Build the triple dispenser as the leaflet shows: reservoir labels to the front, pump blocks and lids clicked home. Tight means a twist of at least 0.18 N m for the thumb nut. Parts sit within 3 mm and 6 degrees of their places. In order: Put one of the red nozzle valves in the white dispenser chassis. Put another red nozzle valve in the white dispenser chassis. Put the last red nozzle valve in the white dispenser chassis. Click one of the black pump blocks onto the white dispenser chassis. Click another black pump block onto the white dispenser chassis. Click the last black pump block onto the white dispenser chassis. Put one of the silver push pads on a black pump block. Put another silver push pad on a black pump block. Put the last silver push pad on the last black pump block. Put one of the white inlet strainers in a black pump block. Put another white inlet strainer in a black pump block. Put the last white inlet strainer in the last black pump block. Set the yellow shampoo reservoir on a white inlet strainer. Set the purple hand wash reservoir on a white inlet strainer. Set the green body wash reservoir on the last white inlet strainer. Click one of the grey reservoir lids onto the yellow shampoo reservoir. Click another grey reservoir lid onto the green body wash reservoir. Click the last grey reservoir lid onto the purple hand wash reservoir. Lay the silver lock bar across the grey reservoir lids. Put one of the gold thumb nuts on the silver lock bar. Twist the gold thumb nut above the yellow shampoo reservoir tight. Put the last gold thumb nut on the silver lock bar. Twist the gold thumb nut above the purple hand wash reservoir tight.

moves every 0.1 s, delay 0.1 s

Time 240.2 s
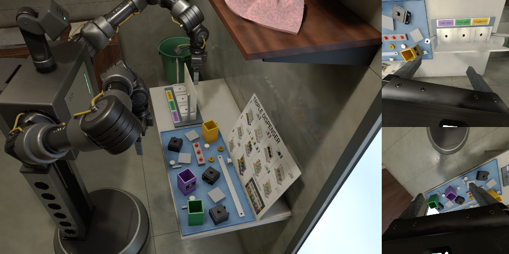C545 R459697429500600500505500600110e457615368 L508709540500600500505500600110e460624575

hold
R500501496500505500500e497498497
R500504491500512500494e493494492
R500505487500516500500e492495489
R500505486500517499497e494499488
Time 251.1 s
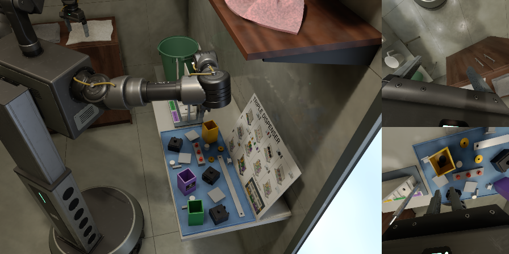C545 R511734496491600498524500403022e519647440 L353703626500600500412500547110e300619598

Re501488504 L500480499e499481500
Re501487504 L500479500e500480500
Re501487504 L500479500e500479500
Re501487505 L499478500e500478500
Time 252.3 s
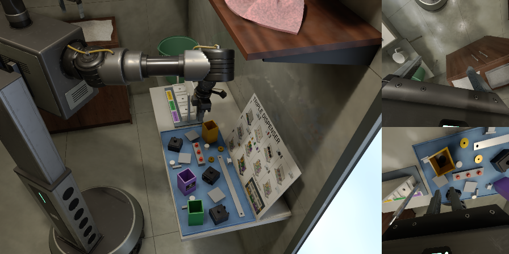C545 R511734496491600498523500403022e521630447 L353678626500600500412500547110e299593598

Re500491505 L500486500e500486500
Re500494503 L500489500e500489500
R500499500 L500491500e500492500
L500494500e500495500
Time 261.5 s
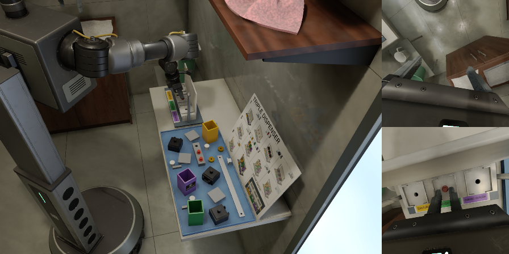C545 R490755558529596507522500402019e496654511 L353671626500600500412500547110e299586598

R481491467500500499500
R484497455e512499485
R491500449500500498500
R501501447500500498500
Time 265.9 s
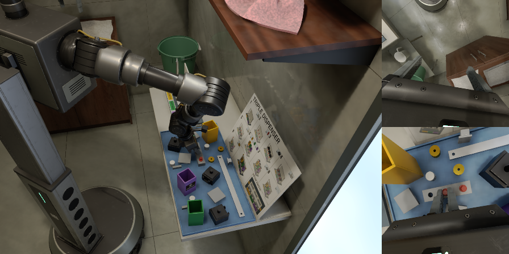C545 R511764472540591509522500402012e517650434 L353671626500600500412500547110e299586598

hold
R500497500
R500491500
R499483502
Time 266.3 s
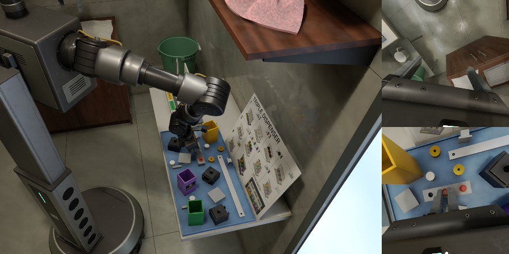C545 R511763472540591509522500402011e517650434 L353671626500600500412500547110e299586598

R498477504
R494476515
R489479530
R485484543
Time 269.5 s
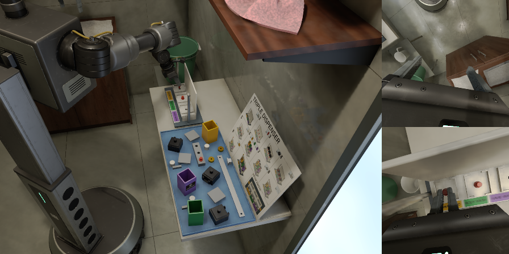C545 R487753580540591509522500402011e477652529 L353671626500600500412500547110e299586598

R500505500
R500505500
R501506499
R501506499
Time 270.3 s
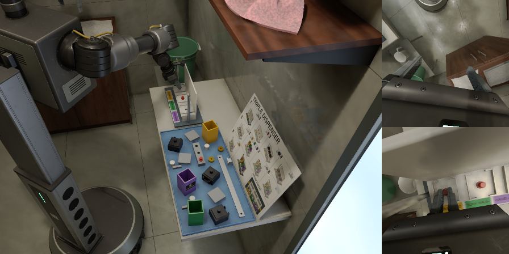C545 R488758580540591509522500402011e475655529 L353671626500600500412500547110e299586598

hold
hold
hold
R500501500499500500510
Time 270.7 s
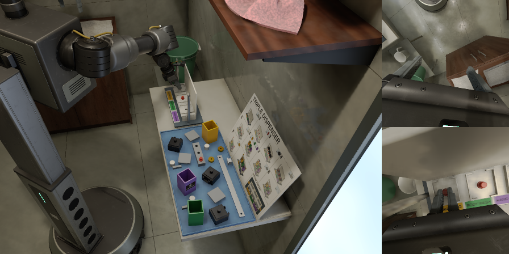C545 R488758580540591509522500402011e475656529 L353671626500600500412500547110e299586598

R500501500499500500508
hold
hold
R500498499
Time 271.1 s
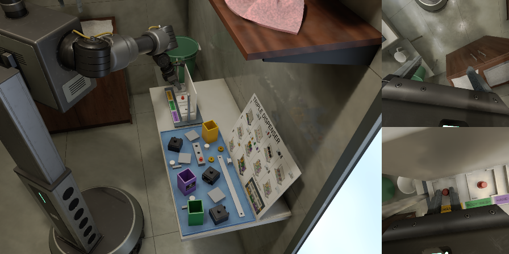C545 R488759580540591509522500402019e474657529 L353671626500600500412500547110e299586598

R498493499
R495488498
R489484493
R485484486
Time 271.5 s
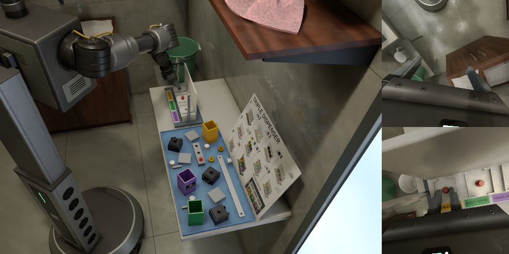C545 R487756580540591509522500402019e475655529 L353671626500600500412500547110e299586598

R483488472
R483493457
R489498446
R497500443e528500477
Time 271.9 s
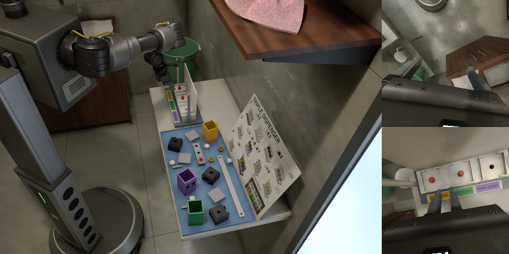C545 R479751567540591509522500403019e482651525 L352671626500600500412500547110e299586598

R505502442e528500475
R510503443e529500472
R515503443e529502468
R517502445e528500467
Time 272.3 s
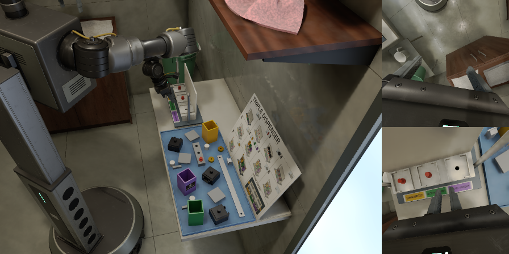C545 R481751543540591509522500403019e494651515 L353671626500600500412500547110e299586598

R519502446
R521502446
R523502446
R523502447500500500503
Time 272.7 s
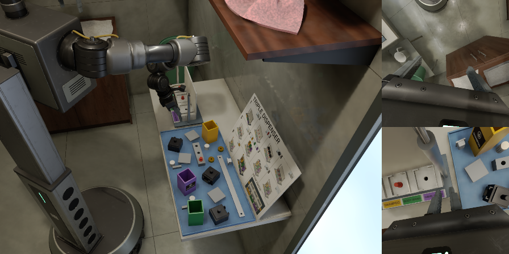C545 R489752521540591509522500402019e506651499 L353671626500600500412500547110e299586598

R523502447
R523502447e523500430
R524501448
R524501447
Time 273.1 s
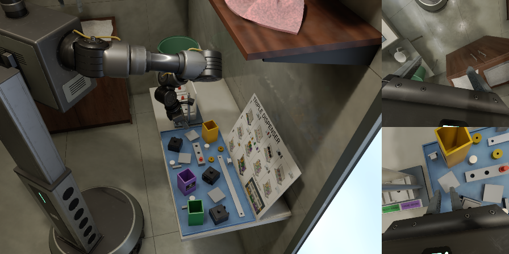C545 R499753499540591509522500402022e516651475 L353671626500600500412500547110e299586598

R523502447e507491413
R522501448
R522501449
R519502453
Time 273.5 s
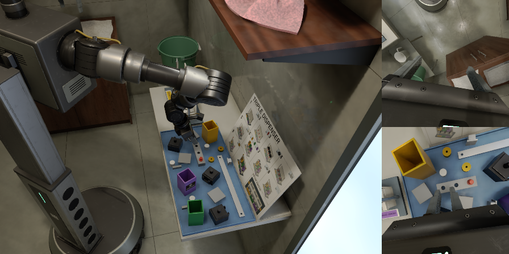C545 R508754477540591508522499402022e519647441 L353671626500600500412500547110e299586598

R514506462
R509510472
R505512486
R502511495
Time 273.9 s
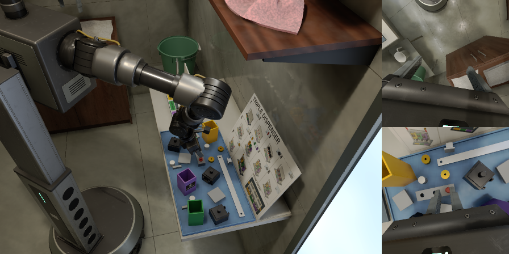C545 R513756462540591509522500402022e515642422 L352671625500600500412500547110e299586598

R500507500
R499503500
hold
hold
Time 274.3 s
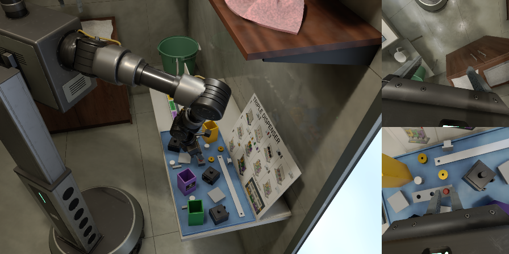C545 R513759462540591509522500402022e515643422 L353671626500600500412500547110e299586598

R499505500
R499510501
R500510501
R500507500
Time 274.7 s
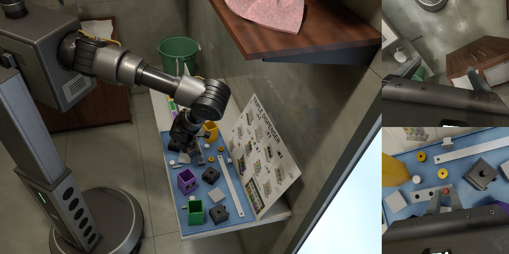C545 R513761462540591509522500402022e515645424 L353671626500600500412500547110e299586598

R500505500
R500504500
R500502500
hold
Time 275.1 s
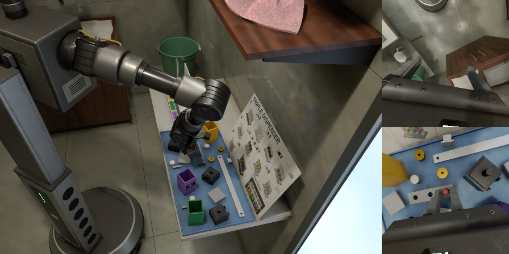C545 R513764462540591509522500402022e516647425 L353671626500600500412500547110e299586598

hold
R500500500500500500478
hold
hold
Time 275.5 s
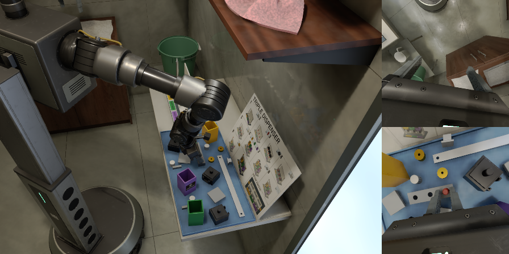C545 R513764462540591509522500402022e516647425 L353671626500600500412500547110e299586598

hold
hold
hold
R500496500
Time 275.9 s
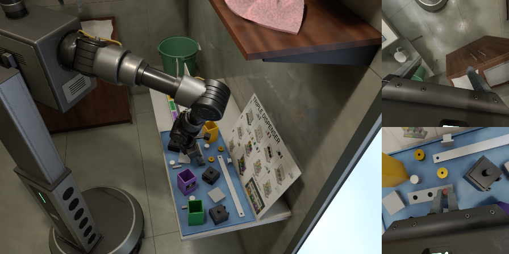C545 R513764462540591509522500402011e516647425 L353671626500600500412500547110e299586598

R500490500
R499484502
R498479505
R495480516
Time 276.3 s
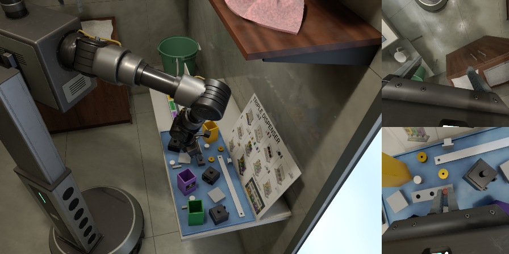C545 R513759462540591509522500402011e515645423 L353671626500600500412500547110e299586598

R489486530
R482492542
R478495549
R476496551
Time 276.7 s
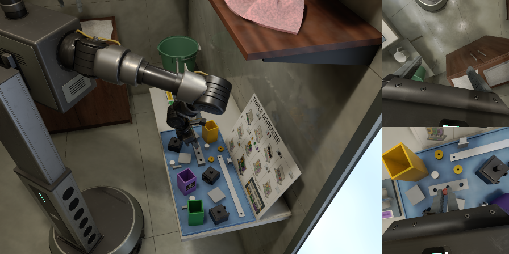C545 R508753475540591510522501403011e517645430 L353671625500600500412500547110e299586598

R474495551
R473494549
R473493550e487509586
R475493550e482495588
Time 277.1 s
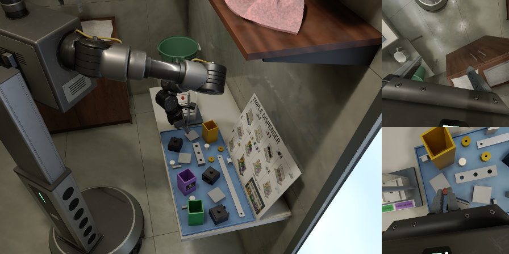C545 R497751496540591510522501403011e518654460 L353671626500600500412500547110e299586598

R478493552e478487582
R485494554e477482568
R493494555e480484549
R503496552e486488530
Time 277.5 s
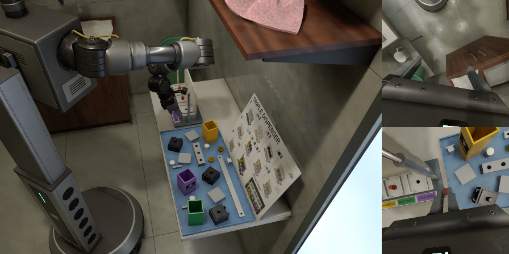C545 R490748518540591509522500402011e509650493 L353671626500600500412500547110e299586598

R512499547e492491517
R516503538e497499506
R516508527e499507499
R511511515
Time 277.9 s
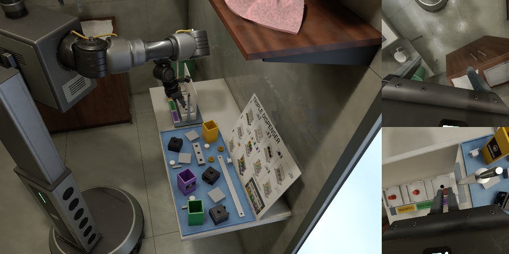C545 R495749536540591508522499402011e505646502 L353671626500600500412500547110e299586598

R505511506
R501509501
hold
hold
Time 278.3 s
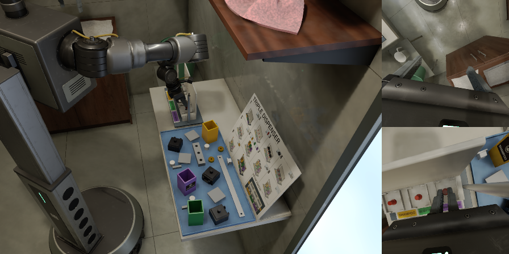C545 R497753539540591509522500402011e505650502 L353671626500600500412500547110e299586598

hold
hold
R500501499
R499503499
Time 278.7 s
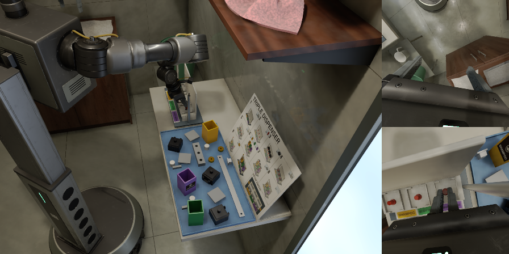C545 R497753539540591509522500402011e505650501 L353671626500600500412500547110e299586598

R499505499
R500506500
R501506500
R500506500
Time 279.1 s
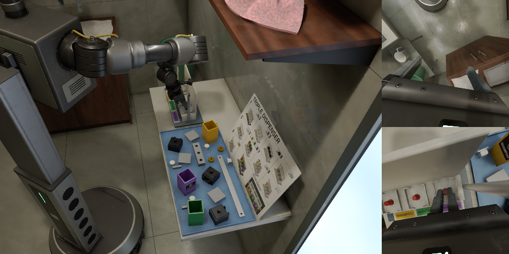C545 R497755539540591509522500402011e504651501 L353671626500600500412500547110e299586598

R499506500
R499506500
R500505500
R500504500
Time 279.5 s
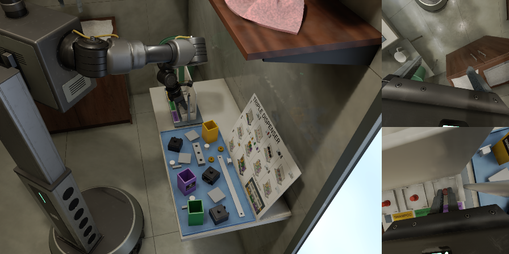C545 R497757539540591509522500402011e504653502 L353671626500600500412500547110e299586598

hold
hold
R500501500500500501510
R500501500500500501508
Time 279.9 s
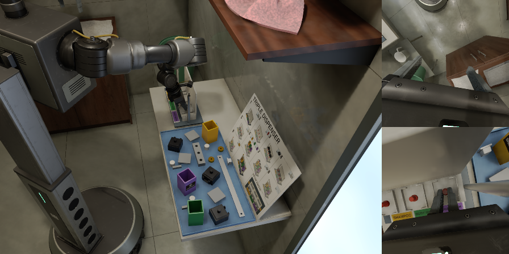C545 R497758539540591509522500402011e503654502 L353671626500600500412500547110e299586598

hold
hold
R500498499
R497493499
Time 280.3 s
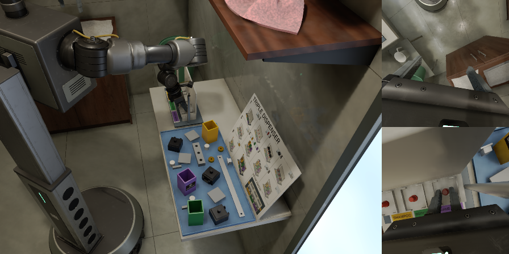C545 R497759539539591509522500402019e503654501 L353671626500600500412500547110e299586598

R494487498
R491483494
R490483485500499500500
R492488470500497500500
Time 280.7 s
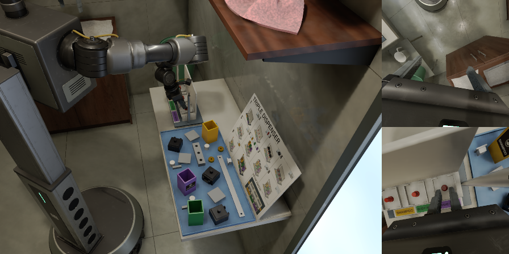C545 R494753537539591509522500403019e504651501 L353671626500600500412500547110e299586598

R497493457500495500511
R503497449499493501500e520496464
R508499447499491501520e523495453
R512499449499489502500e524494439
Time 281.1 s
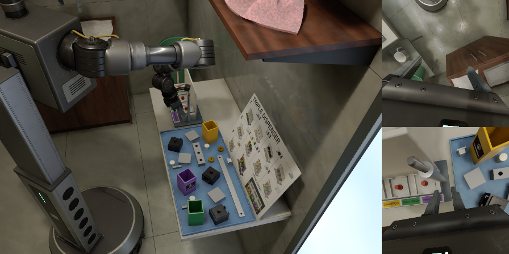C545 R493750519538592512530500405035e510649491 L353671626500600500412500547110e299586598

R515500448499489502509e523495423
R517499449500489501500e518494412
R519499449500489501509
R519499450499489502500
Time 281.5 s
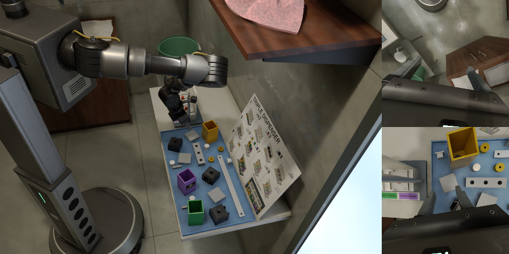C545 R499750498534593517545500411055e519647462 L353671626500600500412500547110e299586598

R520498451499489502500
R521498451500489501500
R522498451500489501509
R523498451500488501500
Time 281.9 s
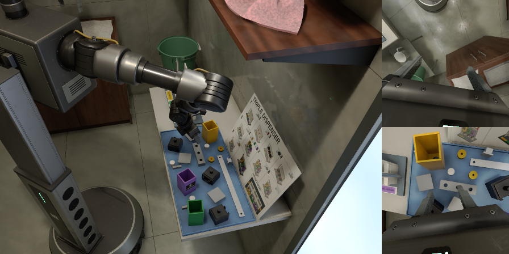C545 R507749477529593520558499419064e517641427 L353671626500600500412500547110e299586598

R522499452500488502500
R521499451500489501500
R520499451499490501500
R518500453499491501500
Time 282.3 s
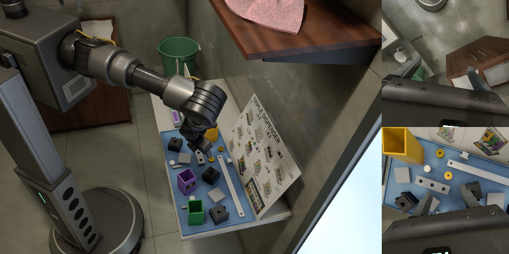C545 R516749457524594524571500429066e509632405 L353671626500600500412500547110e299586598

R515503458499493501500
R511507468500496500500
R508511478e503499504
R504511489e507502511 Le500499500
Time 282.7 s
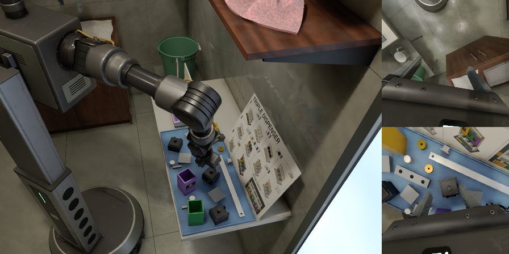C545 R521750442521595525576500435066e504627397 L353671625500600500412500547110e299586598

R501510497e508505511
R499507500e505505507
R500503501e503502504
hold
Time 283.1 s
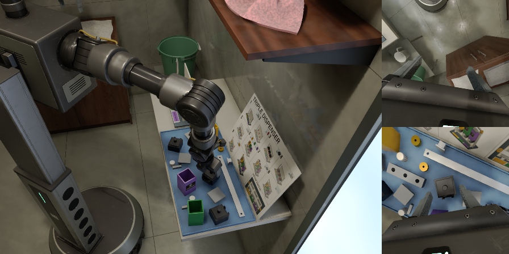C545 R522754439521594525576500435066e507628401 L353671626500600500412500547110e299586598

hold
hold
hold
R500505500
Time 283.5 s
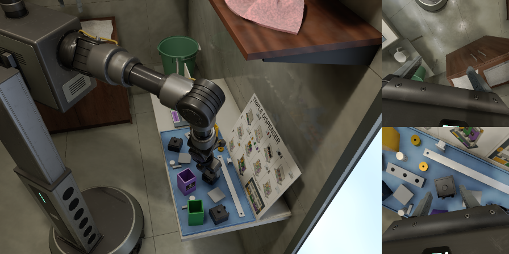C545 R522755439521594525576500435066e507629402 L353671626500600500412500547110e299586598

R499510500500499500500
R499513500
R500512500
R500512500
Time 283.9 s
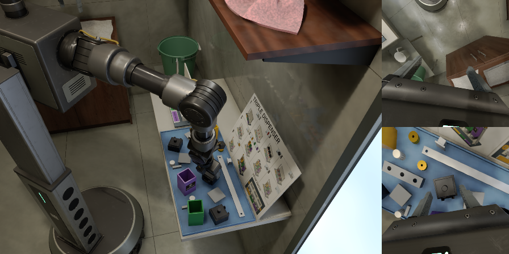C545 R522759439521594525577500436066e508631404 L353671626500600500412500547110e299586598

R499512500
R499512500
R500511500
R500509500
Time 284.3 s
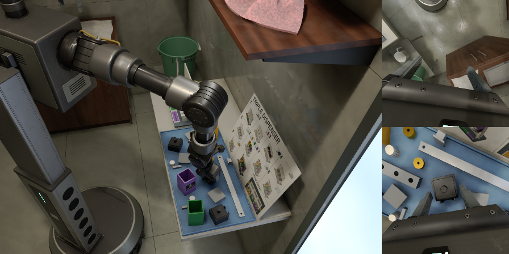C545 R522763439521594525577500436066e510635408 L353671626500600500412500547110e299586598

R500506500
hold
hold
hold
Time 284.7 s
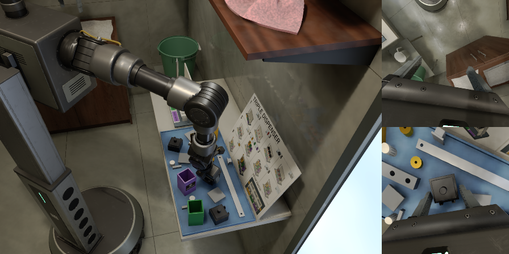C545 R522766439521594525577500436066e511638411 L353671626500600500412500547110e299586598

R499500500500500500478
hold
R500500500
hold
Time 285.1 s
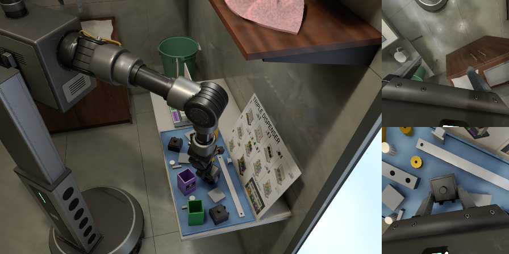C545 R522766439521594525577500436055e511638411 L353671626500600500412500547110e299586598

hold
hold
R500496500
R500490500
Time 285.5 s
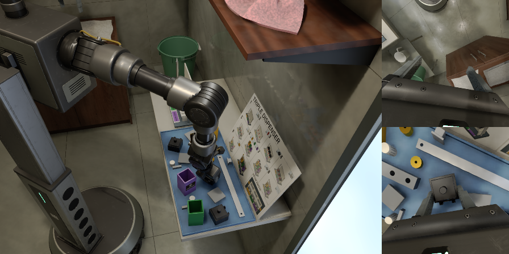C545 R522766439521594525577500436055e511638411 L353671626500600500412500547110e299586598

R497484506
R493479516500501500500
R487479530500502500500
R482482540500503500500
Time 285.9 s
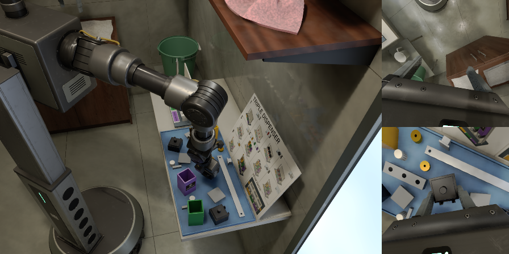C545 R521760442521594525576500436055e510633407 L353671625500600500412500547110e299586598

R478486548500505500500
R476489550500506500500
R475492549500507500500
R474492550500508500500e511520529
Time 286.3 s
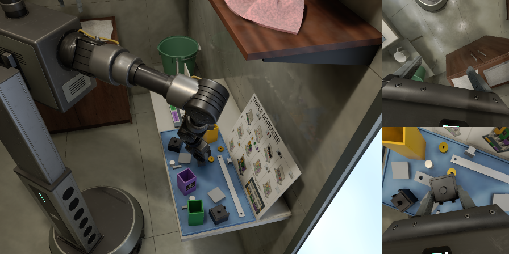C545 R511753463523594523571500430055e511635410 L353671626500600500412500547110e299586598

R473493549500508501500e511523537
R473494548499508501500e511526546
R474493550500508500500
R474494550500508500500
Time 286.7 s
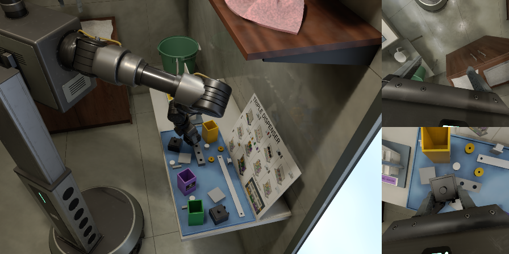C545 R502751481525595521564500423055e516644425 L353671625500600500412500547110e299586598

R475495550500508500500
R476494550499508500500
R476494550499508499500
R476495550499508499500e485505590
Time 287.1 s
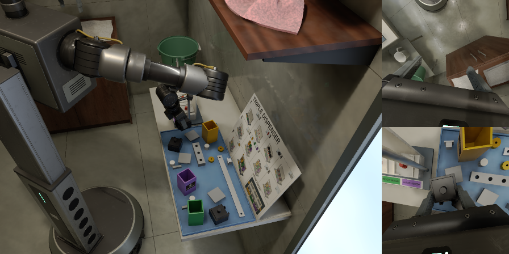C545 R490748504527595518554501416055e518654453 L353671626500600500412500547110e299586598

R476496551499508500500e480491590
R478495551499508500500e476479585
R480495552499508500500e471475577
R482495552500508500500e467477566
